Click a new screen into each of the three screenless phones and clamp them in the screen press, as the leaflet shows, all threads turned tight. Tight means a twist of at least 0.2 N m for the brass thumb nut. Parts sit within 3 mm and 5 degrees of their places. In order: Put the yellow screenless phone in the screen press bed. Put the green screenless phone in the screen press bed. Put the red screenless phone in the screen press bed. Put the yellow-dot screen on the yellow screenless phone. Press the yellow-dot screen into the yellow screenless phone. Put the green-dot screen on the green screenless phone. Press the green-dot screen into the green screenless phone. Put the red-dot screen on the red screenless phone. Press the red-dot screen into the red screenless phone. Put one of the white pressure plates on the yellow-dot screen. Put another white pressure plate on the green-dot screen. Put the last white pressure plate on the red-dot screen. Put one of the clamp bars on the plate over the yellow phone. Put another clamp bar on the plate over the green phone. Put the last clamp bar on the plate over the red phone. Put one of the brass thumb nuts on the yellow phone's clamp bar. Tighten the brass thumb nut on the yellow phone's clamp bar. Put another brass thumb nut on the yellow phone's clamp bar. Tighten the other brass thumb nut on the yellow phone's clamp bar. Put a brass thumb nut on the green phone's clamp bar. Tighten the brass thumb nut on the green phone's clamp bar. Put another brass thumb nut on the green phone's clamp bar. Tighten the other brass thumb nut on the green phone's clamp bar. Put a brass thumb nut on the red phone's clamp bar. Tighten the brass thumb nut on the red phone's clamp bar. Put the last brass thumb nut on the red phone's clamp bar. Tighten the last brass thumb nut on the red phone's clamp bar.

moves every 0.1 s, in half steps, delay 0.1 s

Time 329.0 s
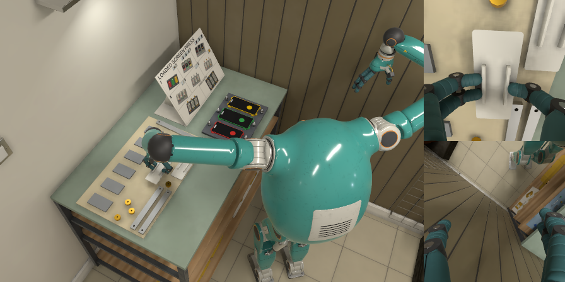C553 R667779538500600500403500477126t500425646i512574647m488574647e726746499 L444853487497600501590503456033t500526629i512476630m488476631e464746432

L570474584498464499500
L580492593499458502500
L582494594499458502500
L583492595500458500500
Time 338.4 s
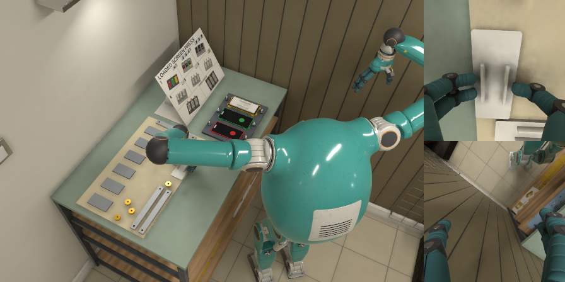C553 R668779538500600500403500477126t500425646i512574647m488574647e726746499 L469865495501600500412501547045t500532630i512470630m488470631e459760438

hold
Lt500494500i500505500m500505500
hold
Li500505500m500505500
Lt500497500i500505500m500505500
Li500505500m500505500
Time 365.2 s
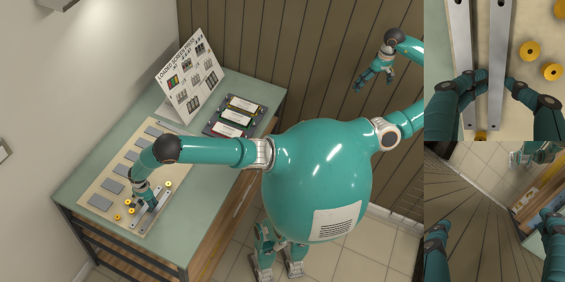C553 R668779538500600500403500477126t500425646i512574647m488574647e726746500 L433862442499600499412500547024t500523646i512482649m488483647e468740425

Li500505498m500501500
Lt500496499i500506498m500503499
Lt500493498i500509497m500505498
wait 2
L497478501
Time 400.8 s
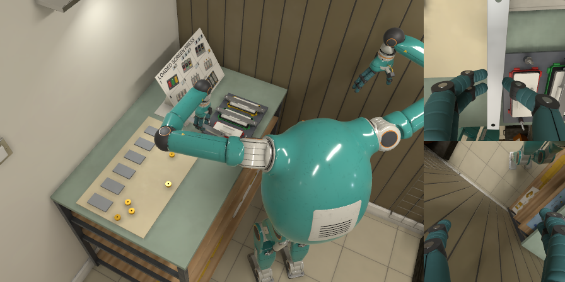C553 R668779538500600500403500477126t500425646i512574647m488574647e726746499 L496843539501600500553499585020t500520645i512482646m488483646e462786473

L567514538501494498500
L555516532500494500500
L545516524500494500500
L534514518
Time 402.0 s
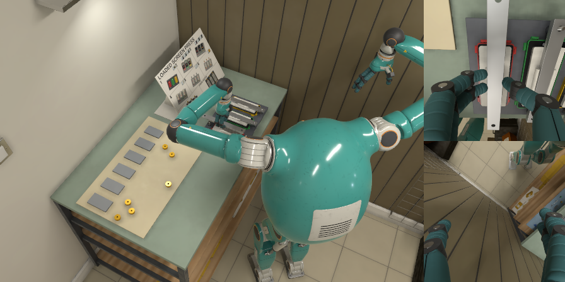C553 R668779538500600500403500477126t500425646i512574647m488574647e726746499 L517849545501600500547499588020t500520645i512482646m488483646e470795487

L521514488
L508522496i500502500m500506498
L502522501
L500518500
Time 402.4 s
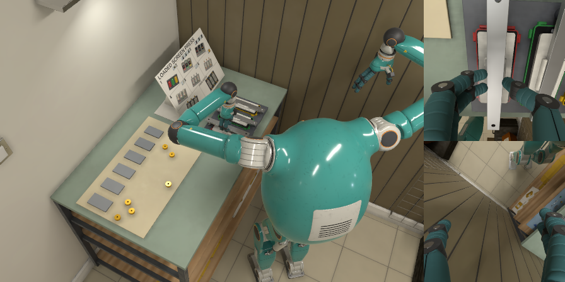C553 R667779538500600500403500477126t500425646i512574647m488574647e726746499 L520853544501600500547499588021t500520645i512482646m488483646e471797487

L500510500
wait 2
Lt500496499m500505499
Lt500499500i500501500m500502500
Lt500501500i500499500m500499500
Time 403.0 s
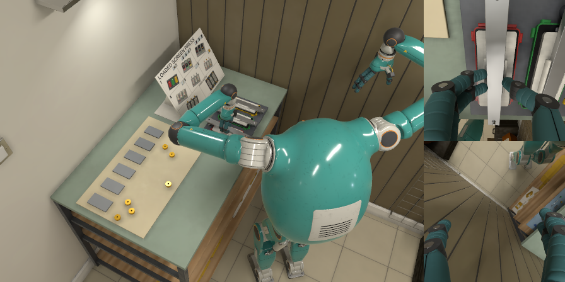C553 R668779538500600500403500477126t500425646i512574647m488574647e726746499 L520854543501600500547499588021t500520645i512482647m488483647e471798487

Lt500502500i500498500m500498500
Lt500503500i500496500m500496500
Lt500503500i500496500
L500502500m500496500
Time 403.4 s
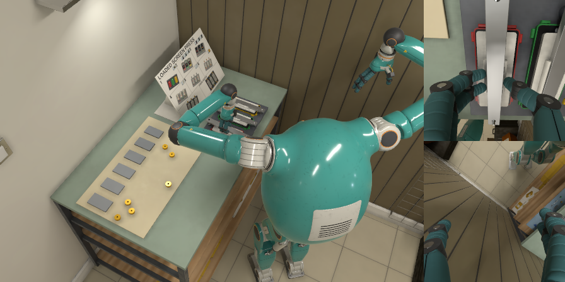C553 R667779538500600500403500477126t500425646i512574647m488574647e726746499 L520854544501600500547499588027t500523646i512478647m488479647e471798487

hold
hold
Lm500499500
hold
hold
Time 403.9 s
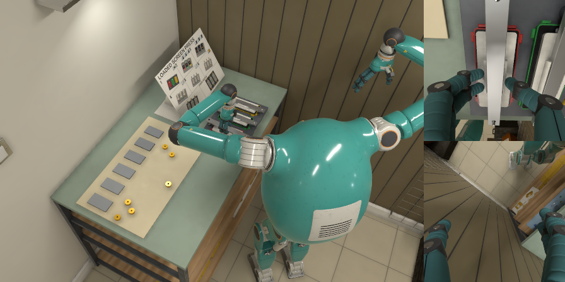C553 R667779538500600500403500477126t500425646i512574647m488574647e726746499 L520855544501600500547499588030t500524646i512477647m488477647e471798487

hold
L500488500t500491500i500506500m500505500
L495480502t500490500
L473486516499500502500t500495500i500506500m500505500
L452498528t500496500i500506500m500505500
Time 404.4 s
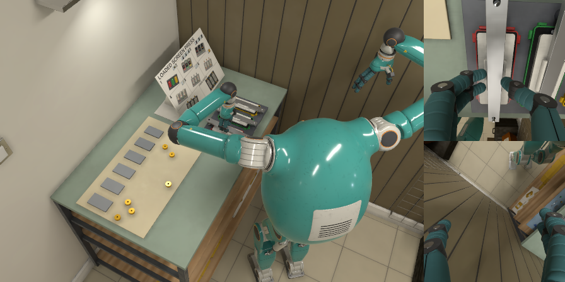C553 R668779538500600500403500477126t500425646i512574647m488574647e726746499 L517852545501600500547499588018t500516646i512482647m488481647e470796487

L441502535497500501500i500505500m500505500
L444504533t500498499i500502499m500501499
L465506522t500493497i500505498m500505498
L489510507t500499500i500501500m500502500
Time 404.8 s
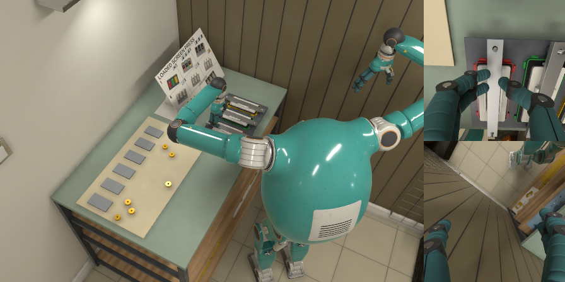C553 R667779538500600500403500477126t500425646i512574647m488574647e726746499 L506853551501600499547501588010t500513645i512487646m488485646e470794487

L500510500t500501501
L500508500
hold
hold
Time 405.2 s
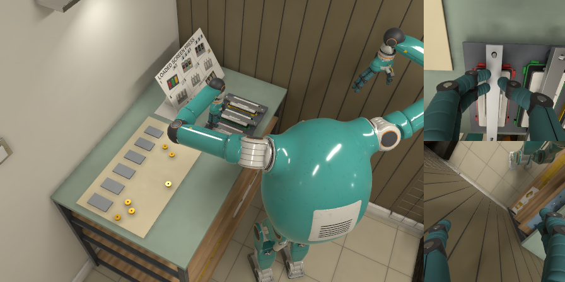C553 R667779538500600500403500477126t500425646i512574647m488574647e726746499 L506854551500600499547501588010t500514645i512487647m488487646e470795487

hold
L501474498t500509500i500492500m500492500
L497444497500498500500t500511500i500489500m500489500
L485418488502490501500
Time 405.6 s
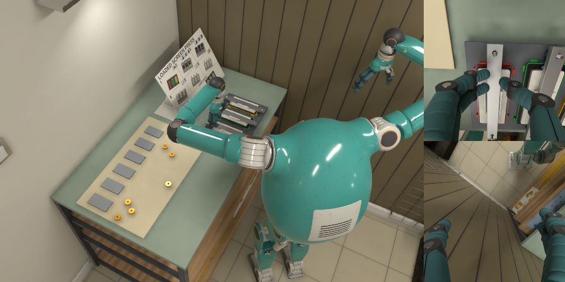C553 R667779538500600500403500477126t500425646i512574647m488574647e726746499 L506849551500600499547501588022t500520646i512481647m488481647e469792487

L469412472500480500500t500505500
L441432450498460499500
L416464431498440499500
L399488427500428500500
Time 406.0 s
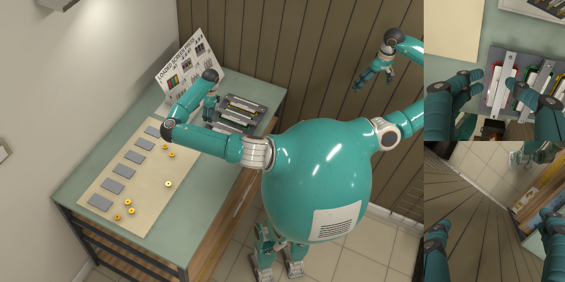C553 R668779538500600500403500477126t500425646i512574647m488574647e726746499 L494834541500600499519500598032t500525646i512476647m488476647e462783474

L394502433500428500500
L391518447498430499500
L389532459498430499500
L391544466499434502500
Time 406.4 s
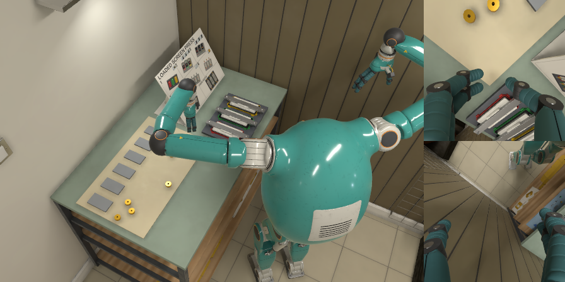C553 R668779538500600500403500477126t500425646i512574647m488574647e726746499 L471838528501600500465501594032t500525646i512476647m488476647e457775455

L397550473499440502500
L413550476500450500500
L431546480500460500500
L448538486499472502500
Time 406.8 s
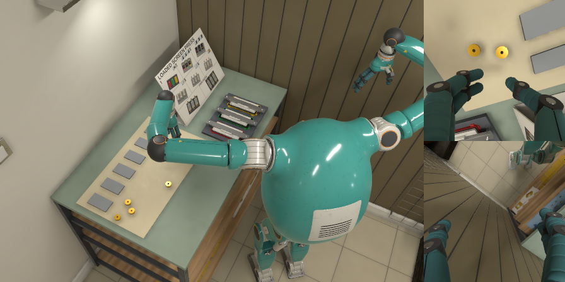C553 R667779538500600500403500477126t500425646i512574647m488574647e726746499 L451848523501600500432501573032t500525646i512476647m488476647e457775450

L463530491499480502500
L480518495
hold
L500500500500500500500
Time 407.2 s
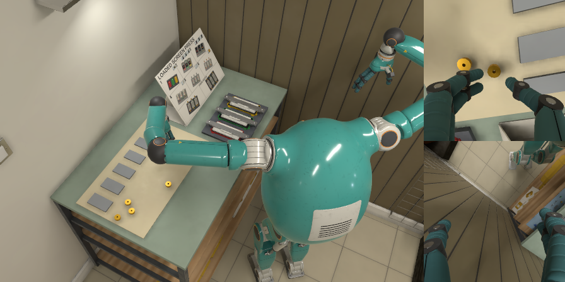C553 R667779538500600500403500477126t500425646i512574647m488574647e726746499 L446852521501600500426501567032t500525646i512476647m488476647e457777450

hold
L500502500
L499516502
L499532504501500503500
L499532502
